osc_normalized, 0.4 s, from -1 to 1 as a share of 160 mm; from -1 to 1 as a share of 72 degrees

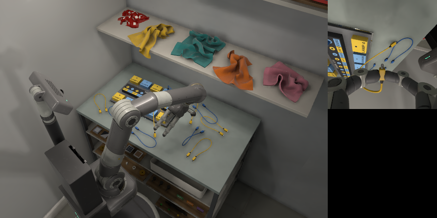R 500 55 167, -26 49 -83, -89 -46 1, 6, tips 0 -16 157, 30 126 156, 0 13 159, -30 126 155. Base. Camera -233 -691 1381, 46 48 -74, 73 -69 0

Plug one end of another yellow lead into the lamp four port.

[0.230, 0.356, -0.289, 0.182, 0.080, -0.071, 1.00, 0.000, 0.000, 0.000, 0.000, 0.000, 0.000, 0.000, 0.000, 0.000, 0.000, 0.000, 0.000, 0.000, 0.000, 0.000]
